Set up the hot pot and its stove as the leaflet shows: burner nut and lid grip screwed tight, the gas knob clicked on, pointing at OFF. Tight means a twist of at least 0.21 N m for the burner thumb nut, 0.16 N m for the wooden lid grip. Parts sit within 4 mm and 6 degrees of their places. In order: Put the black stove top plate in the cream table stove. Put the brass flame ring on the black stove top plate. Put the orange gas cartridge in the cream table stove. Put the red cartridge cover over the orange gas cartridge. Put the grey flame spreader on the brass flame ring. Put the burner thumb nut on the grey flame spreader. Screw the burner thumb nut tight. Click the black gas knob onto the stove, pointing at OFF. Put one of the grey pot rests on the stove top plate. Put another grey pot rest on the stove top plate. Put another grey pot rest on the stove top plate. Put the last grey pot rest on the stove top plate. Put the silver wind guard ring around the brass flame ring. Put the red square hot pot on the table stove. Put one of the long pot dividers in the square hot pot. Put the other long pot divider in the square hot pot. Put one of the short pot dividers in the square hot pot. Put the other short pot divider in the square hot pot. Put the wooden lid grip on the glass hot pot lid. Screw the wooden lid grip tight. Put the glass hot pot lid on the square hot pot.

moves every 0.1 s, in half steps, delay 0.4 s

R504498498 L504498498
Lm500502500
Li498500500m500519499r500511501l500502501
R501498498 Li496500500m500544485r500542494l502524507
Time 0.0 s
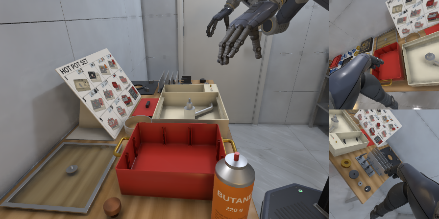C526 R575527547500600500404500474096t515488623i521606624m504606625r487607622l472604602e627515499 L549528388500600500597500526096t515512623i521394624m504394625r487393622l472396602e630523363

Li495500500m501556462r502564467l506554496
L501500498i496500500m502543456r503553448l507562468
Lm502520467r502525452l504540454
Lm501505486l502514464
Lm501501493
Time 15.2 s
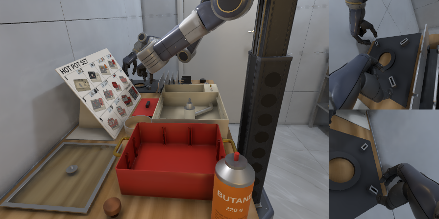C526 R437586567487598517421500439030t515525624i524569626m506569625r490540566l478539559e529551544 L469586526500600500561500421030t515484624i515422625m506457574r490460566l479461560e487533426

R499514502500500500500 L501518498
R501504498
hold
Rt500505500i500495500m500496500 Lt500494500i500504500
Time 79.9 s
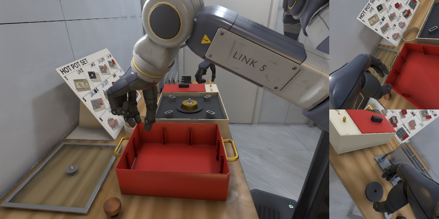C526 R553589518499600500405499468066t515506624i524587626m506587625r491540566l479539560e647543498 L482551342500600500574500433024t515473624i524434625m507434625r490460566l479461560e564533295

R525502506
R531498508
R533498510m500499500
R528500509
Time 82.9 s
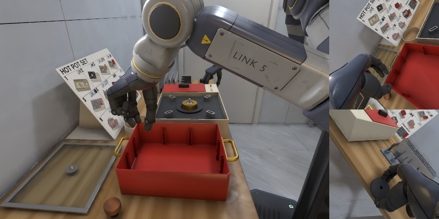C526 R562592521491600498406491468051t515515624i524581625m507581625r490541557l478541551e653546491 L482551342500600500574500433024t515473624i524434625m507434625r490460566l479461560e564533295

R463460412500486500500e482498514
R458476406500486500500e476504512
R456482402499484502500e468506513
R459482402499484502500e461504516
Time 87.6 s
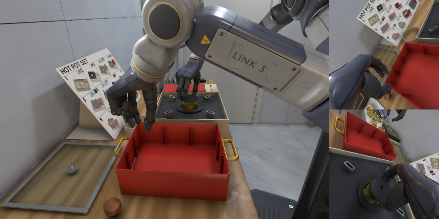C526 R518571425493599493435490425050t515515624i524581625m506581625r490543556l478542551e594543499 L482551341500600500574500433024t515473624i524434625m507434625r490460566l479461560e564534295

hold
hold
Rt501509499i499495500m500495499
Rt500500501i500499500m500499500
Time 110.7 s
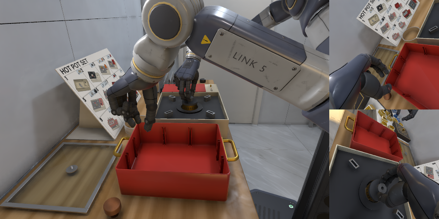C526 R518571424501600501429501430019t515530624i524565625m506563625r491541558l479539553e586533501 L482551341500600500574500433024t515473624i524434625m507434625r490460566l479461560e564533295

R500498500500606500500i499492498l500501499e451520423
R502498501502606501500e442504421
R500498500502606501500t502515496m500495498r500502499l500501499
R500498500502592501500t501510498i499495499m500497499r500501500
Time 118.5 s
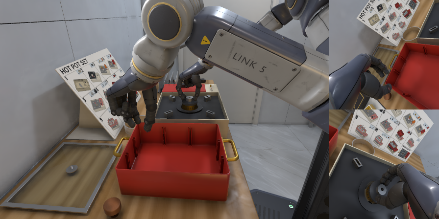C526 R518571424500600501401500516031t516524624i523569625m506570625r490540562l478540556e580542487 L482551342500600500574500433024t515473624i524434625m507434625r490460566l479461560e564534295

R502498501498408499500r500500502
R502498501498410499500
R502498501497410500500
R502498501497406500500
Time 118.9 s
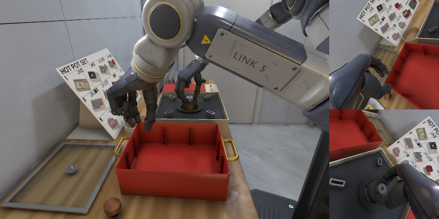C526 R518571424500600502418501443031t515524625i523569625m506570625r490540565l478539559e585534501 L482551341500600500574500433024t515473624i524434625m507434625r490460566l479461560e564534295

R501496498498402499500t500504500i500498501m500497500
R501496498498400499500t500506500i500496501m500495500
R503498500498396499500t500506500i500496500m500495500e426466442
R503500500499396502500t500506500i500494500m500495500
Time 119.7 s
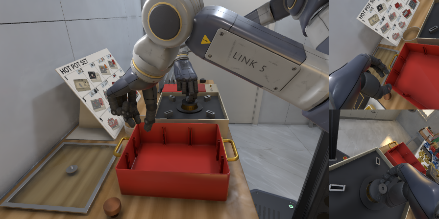C526 R518571424500600500542500409023t515529625i524567626m506566626r490540566l478539559e564520489 L482551341500600500574500433024t515473624i524434625m507434625r490460566l479461560e564534295

R503500502502582501500i499493498m500496498r500500497
R503500502502600501500t501510497r500500497l501501497
R502498501500604500500t503512497m500495498e572532564
R502498501500604500500t504513497i498492498m500494498r500500497
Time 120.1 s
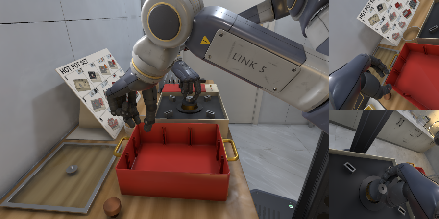C526 R518571424500600500563500423020t515530624i524565626m506565625r490540563l479539557e561518486 L482551341500600500574500433024t515473624i524434625m507434625r490460566l479461560e564534295

R502500501499600502500t504514496i498491498m499493498r500501497l500500498
R502500501499596502500l500500498e557538520
R502500501499592502500r500501497l500500498
R502500501500592500500m500494498l500501498
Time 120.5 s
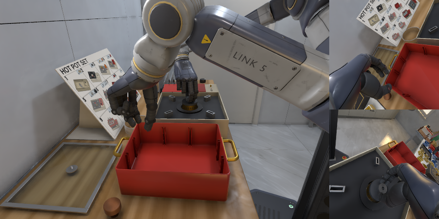C526 R518571424500600501501501400020t514530624i524565626m507565625r490540561l479540554e576525500 L482551341500600500574500433024t515473624i524434625m507434625r490460566l479461560e564534295

R502500501500592500500
R500500500502592501500r499501499
R500498500502598501500
R500498500500604500500
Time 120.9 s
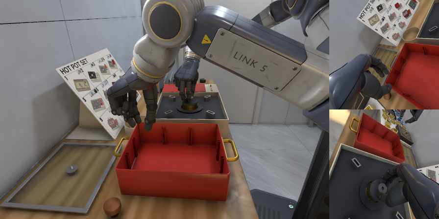C526 R519571424500600500427501431019t515530624i524565626m506564625r490541557l479540552e586533502 L482551341500600500574500433024t515473624i524434625m507434625r490460566l479461560e564534295

R500500503500604500500e451520426
R500500503502604501500e439504422
R499498502503604500500
R500498503503592500500t502510497i499495498m500497499l500501500
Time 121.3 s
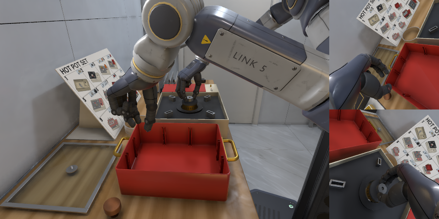C526 R519571424501600500401501489019t515530624i524565626m506564625r490542556l479541551e583542490 L482551341500600500574500433024t515473624i524434625m507434625r490460566l479461560e564534295

R502498501503552500500t501503500i500499500m500499500l500501500
Rt501500500i500502500m500501500l500499500
R500498503500502500500t501498500i500503500m500503500l500499500
Rt501497500i500504500m500504500
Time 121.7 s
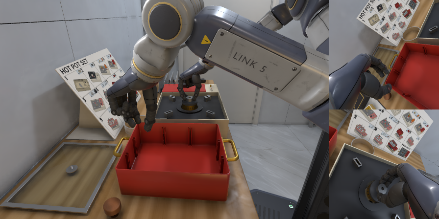C526 R518571424500600499427500568020t514529624i524564626m506563625r490542556l478541551e572544473 L482551341500600500574500433024t515473624i524434625m507434625r490460566l479461560e563534295

R502500501t501497499i500505500m500505500r500500501l501500501
Rr500500503l501499503
Rr500499503
R504500501500486500500r500498507l501499506e502494514
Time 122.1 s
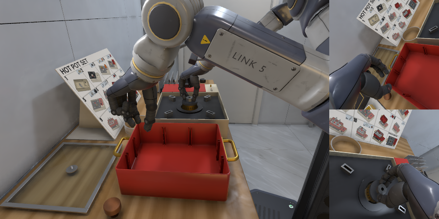C526 R518571424500600500432500573025t514526625i524566626m506565625r490542556l478541551e571544471 L482551342500600500574500433024t515473624i524434625m507434625r490460566l479461560e563534295

R504498501500446500500r500499505
R502498501500412500500r500499504e538494579
R503500502500398500500t500500501i500499500r500500502l500500502
R504498501500396500500m500501501r500500502l500500502e549482587
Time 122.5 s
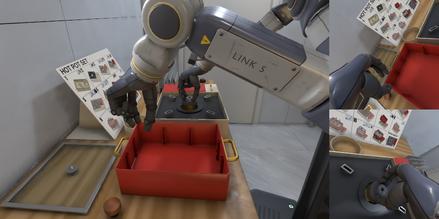C526 R518571424500600500431500572031t515524624i524570626m506569625r490541559l478540554e572543472 L482551341500600500574500433024t515473624i524434625m507434625r490460566l479461560e564534295

R503498500500396500500
R503498500498398499500e533460572
R503498500497402500500
R503498502497408500500
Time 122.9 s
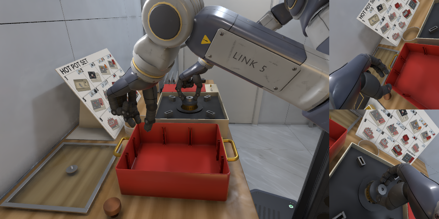C526 R518572425501600501401501514031t515524624i524570626m506569625r490540565l479539558e581541490 L482551342500600500574500433024t515473624i524434625m507434625r490460566l479461560e564534295

R502498501497412500500
R500498500497412500500
R500498500497410500500
R502496501498406499500
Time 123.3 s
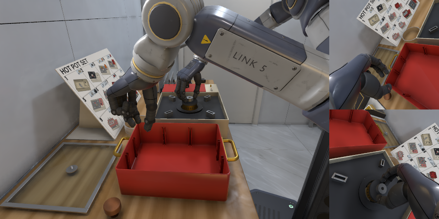C526 R519572424500600502419501441031t515524625i524569626m506570626r490540566l479539560e585531502 L482551341500600500574500433024t515473624i524434625m507434625r490460566l479461560e564534295

R502496501500402500500t500506500i500494500m500494500
R501498498500398500500
R501500498498396499500t500506500i500494500m500494500e425466433
R502500501500396500500t500506499i500500499m500499499
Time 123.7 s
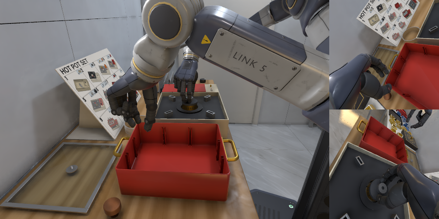C526 R518572425500600501474501403031t515524625i524569626m506570626r490540566l479539560e578525501 L482551341500600500574500433024t515473624i524434625m507434625r490460566l479461560e564534295

R502498501499416502500i499497499m500497498
R504498501500458500500t500510497i499494498m500495497r500500498l500500498
R504498501500508500500t500514495i499490498m500492497r500500497l501500497e502496507
R503498502502560501500t499513496i499493498m500494498e536514549
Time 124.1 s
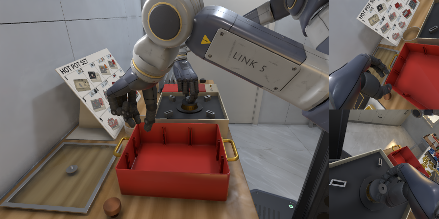C526 R518571424500600500559500419022t516529625i524565626m506565626r490540566l479539560e562519487 L482551341500600500574500433024t515473624i524434625m507434625r490460566l479461560e564534295

R503498502502594501500t499510497i499495499m500495499r500500497l501501497
R502498501499604502500t501510497r500500497e571534571
R502498501499602502500t502512497i499495499m500493498l500500498
R502500501500598500500t502513496i499494498m500492497r500501497l500500498
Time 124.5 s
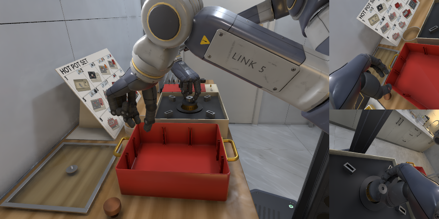C526 R518571424500600500564500423020t515530624i524564625m506565625r490540564l479539558e562519488 L482551341500600500574500433024t515473624i524434625m507434625r490460566l479461560e564534295

R500500500500596500500t502514496i499493498l500500498
R502498501499592502500r500501497l500501498e549536514
R502500501500588500500r500501497l500501498
R502500501500588500500l500501498
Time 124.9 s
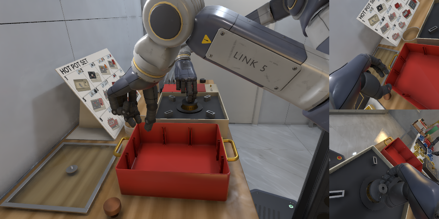C526 R519571424500600501492501400020t515530624i524564626m506565626r490540561l479540555e578525501 L482551341500600500574500433024t515473624i524434625m507434625r490460566l479461560e564534295

R500498503502590501500
R500498503502594501500
R499498502502600501500r500502499l500501499
R499498502500604500500
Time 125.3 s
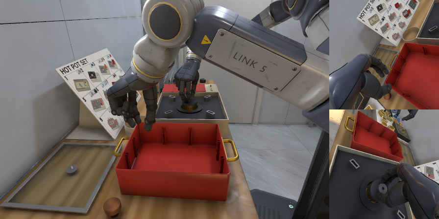C526 R519572424501600500430501429020t515530624i524563625m507565625r490542557l478541552e586533502 L482551341500600500574500433024t515473624i524434625m507434625r490460566l479461560e564534295

R500500503500604500500e447514425
R499498504502604501500
R499498504503604500500e445500411
R500498503503580500500
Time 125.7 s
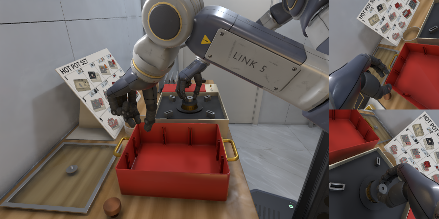C526 R518572424501600500400501505020t515529624i524563625m507564625r490543556l478542551e582542489 L482551341500600500574500433024t515473624i524434625m507434625r490460566l479461560e564534295

R502498504502538501500
R502498504500510500500
hold
hold
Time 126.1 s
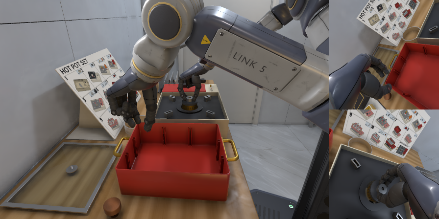C526 R518572424500600500428500570020t515529624i524562625m507564625r490544556l478542551e571543472 L482551341500600500574500433024t515473624i524434625m507434625r490460566l479461560e564533295

R503498502500500500500
hold
hold
hold
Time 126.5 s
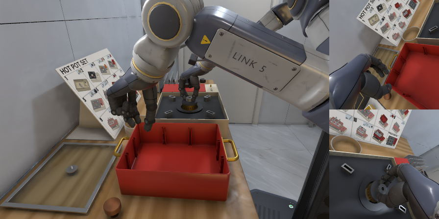C526 R518572424500600500432500573020t515529624i524563625m507564625r490544556l478542551e571543471 L482551341500600500574500433024t515473624i524434625m507434625r490460566l479461560e564534295

Rt501510498i499497499m500497499
Rt500502500i500499500m500499500
R500498503t500499500i500501500m500501500
Rt500498500i500502500m500502500
Rt500497500i500504500m500504500
Rt500497500i500505500m500504500
Rt500497499
hold
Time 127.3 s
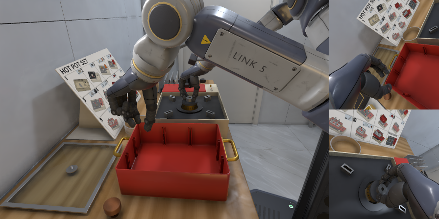C526 R518571424500600500432500573024t515526625i524564625m507566625r490544556l478542551e571543471 L482551341500600500574500433024t515473624i524434625m507434625r490460566l479461560e564534295

Rt500500499i500501500m500501500r500499502l500499501
Rr500498506l501498505
R503500502500482500500t500501500r500498504l501497505
R503500502500442500500r500498507l501498506
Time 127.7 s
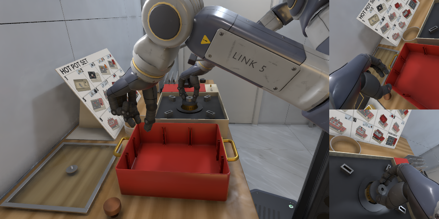C526 R518571424500600500432500573031t515523624i524569625m507569625r490544556l478542551e571543471 L482551341500600500574500433024t515473624i524434625m507434625r490460566l479461560e564534295

R503500502500410500500l500500503e540494580
R504498501500398500500r500499505l500501503
R504498501500396500500i499501500r500500502l500500502e549480587
R503498500497394500500
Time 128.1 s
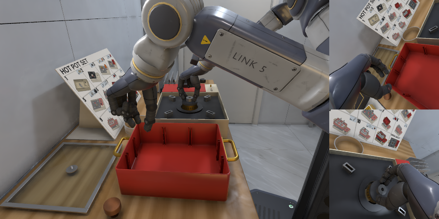C526 R518572424501600500413500550031t515524624i524569625m507570625r490541562l479539557e574543476 L482551341500600500574500433024t515473624i524434625m507434625r490460566l479461560e564534295

R503498500497398500500r500500501e531458571
R503498500499404502500
R502498501498408499500
R500498503498412499500
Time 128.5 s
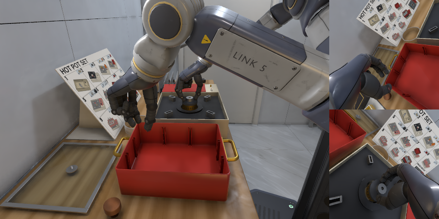C526 R518572424501600501402501482031t515524624i524570625m507570625r490540565l478539559e584539495 L482551342500600500574500433024t515473624i524434625m507434625r490460566l479461560e564534295

R500498503497412500500
R502498501497410500500
R500498500498406499500
R501498498500400500500t500504500i500495500m500495500
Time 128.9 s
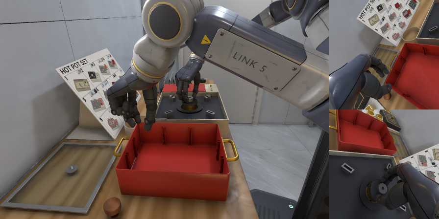C526 R518572425500600502444501417031t515524624i523570625m507570625r490540566l478539559e584528504 L482551341500600500574500433024t515473624i524434625m507434625r490460566l479461560e564534295

R503498500499396502500
R503498500497396500500i500495500m500495500e427464435
R503498500500396500500t500503501m499500500
R502498501500420500500t500503501i501500500m500501500
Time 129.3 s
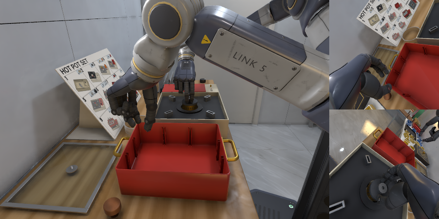C526 R518572425500600501505501400030t515524624i523569625m507569625r490540566l478539559e573524498 L482551341500600500574500433024t515473624i524434625m507434625r490460566l479461560e564534295

R503498502500464500500t499500501
R503500502502516501500t500504498i500497499m500496499r500500499
R503500502502566501500t500507498i499495499m500494499r500500497l501500497e539520552
R503500502500596500500t500505498i499496499m500495499
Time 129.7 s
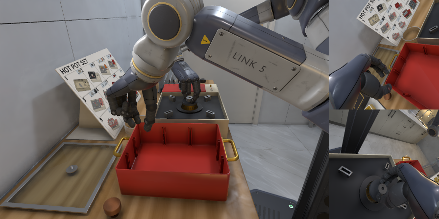C526 R518572424500600499570499429023t516528625i524566626m506566626r490540566l478539559e559517483 L482551341500600500574500433024t515473624i524434625m507434625r490460566l479461560e564534295

R503500502500604500500t501506498i499496499m500495498r500500497e571532571
R502500501499602502500t502507498i499496499m500494498r500500497l501501498
R502500501499598502500t502509498i499495499r500500497l501501498
R502498501500596500500t502511497m499493497r500500497l500501498
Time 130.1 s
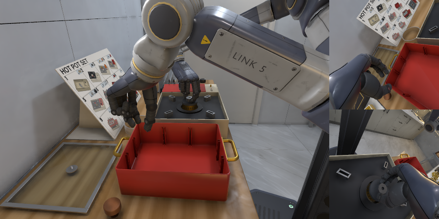C526 R518572424500600500537500407021t514529624i524565625m507565626r490540564l479539557e567521492 L482551341500600500574500433024t515473624i524434625m507434625r490460566l479461560e564534295

R503498502500596500500t502512497i499494498r500500497l500500498e555554504
R503500502499596502500l500500498e549572482
R502498501500596503500r500501497l500501498
R502498501502596501500l500501498
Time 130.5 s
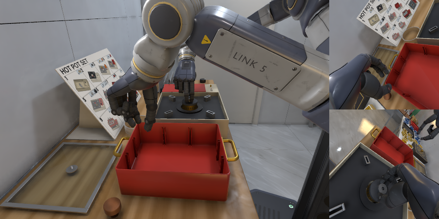C526 R518572424501600501463501407021t515529624i524564625m507565625r490540561l479540555e580526503 L482551341500600500574500433024t515473624i524434625m507434625r490460566l479461560e564534295

R502498501500598500500
R502498501500602500500t501511497r499501499l500501499
R500498503502604501500
R500498503502604501500e442504424
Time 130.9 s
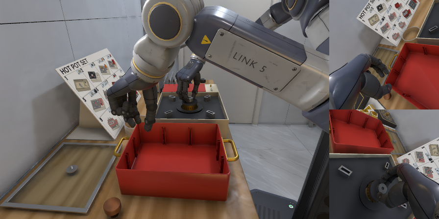C526 R518572424501600500407501464020t516530624i524564625m506564625r491541557l479541552e587539497 L482551341500600500574500433024t515473624i524434625m507434625r490460566l479461560e564534295

R500498503502606501500t500512497r500501499
R500498503502600501500t500510498i499495499m500495499e445494416
R502498501502564501500t500504499i500499500m500499500
Rt501500500i500501500m500501500r500499500
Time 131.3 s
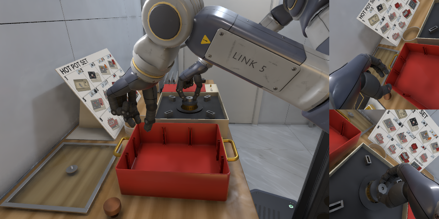C526 R518572424500600500409501541020t516529624i524564625m506564625r490542557l478542551e579545482 L482551341500600500574500433024t515473624i524434625m507434625r490460566l479461560e563534295

R502498504500504500500t501499500i500503500m500502500
Rt501498500i500504500m500504500
Ri500504500m500504500
R501500498t500499499i500502500
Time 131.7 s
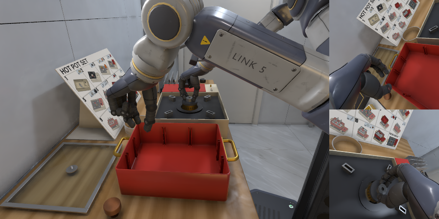C526 R518572424500600500432500573023t515527624i524564625m506564625r490542556l478542551e572545470 L482551341500600500574500433024t515473624i524434625m507434625r490460566l479461560e563534295

hold
R503500500500494500500
R504500501500460500500
R503500502498418499500i500501500r500499502l500498502e537500570
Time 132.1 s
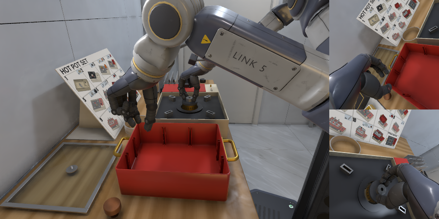C526 R518572424500600500432500573029t515525624i524568625m506568625r490541556l478542551e572545470 L482551341500600500574500433024t515473624i524434625m507434625r490460566l479461560e564534295

R503498502500400500500m500501500r500499506l500499503
R504498501500396500500e551486586
R503498500500396500500l500500502
R503498500497396500500r500500503l500500502e536466575
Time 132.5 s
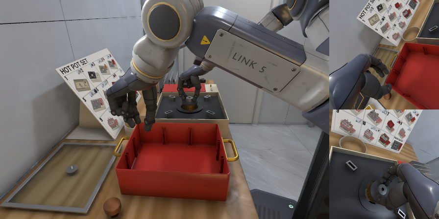C526 R518572424501600500408501539029t516524624i524568625m506568625r490541557l478541552e576545478 L482551341500600500574500433024t515473624i524434625m507434625r490460566l479461560e564534295

R503498500497398500500t500500501
R503500502498404499500r500500502l500500502
R503500502498408499500m501500500r500500502
R502498501497408500500l500500502
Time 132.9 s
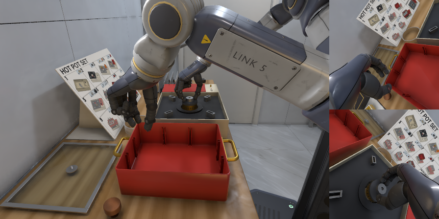C526 R518572424501600501404501471030t516524624i524569625m506569625r490540562l478541555e586540495 L482551341500600500574500433024t515473624i524434625m507434625r490460566l479461560e564534295

R500498500497406500500t499499500i500501501
R500498500498404499500l501499502
R502498501498402499500t499505500i500496500m500496500r500500501l501498502
R503500500497398500500i500494500e432468451
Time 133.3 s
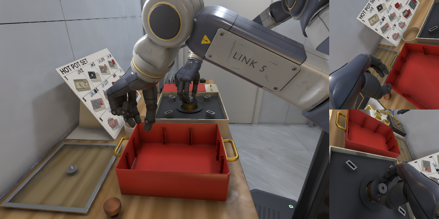C526 R518572425500600501456501410030t516524625i524569625m507569625r490540565l478541557e583530502 L482551341500600500574500433024t515473624i524434625m507434625r490460566l479461560e564534295

R503500500499396502500i500494500m500496501
R502500501500396500500t500505500i500495500m500495500
R503498500500414500500t500504499i500498499m500499499
R502500501500454500500t500509497i499495498m500497498r500501498l500501498
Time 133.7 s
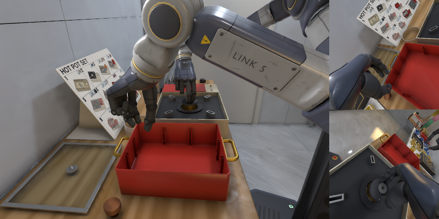C526 R518572424500600500530500405023t515528625i524566626m507566625r490540566l479539559e571524495 L482551341500600500574500433024t515473624i524434625m507434625r490460566l479461560e564534295

R503500502500502500500t500513496i499494498m499496498r500500497l501500497e499496502
R503500502502556501500t500509497i499494498m500497499e534516545
R503500502502592501500t501509498m500496499r500500497l501501497
R503498502500604500500t503510497i499494498r500500497l501500498e571536569
